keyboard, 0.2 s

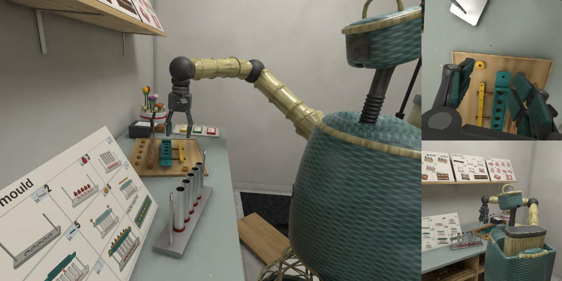R -101 282 832, -1 100 -1, -100 -1 2, 63. Base. Camera 474, 3 35 94, 100 -8 0

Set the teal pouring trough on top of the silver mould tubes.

> a10 f7 w48 q2
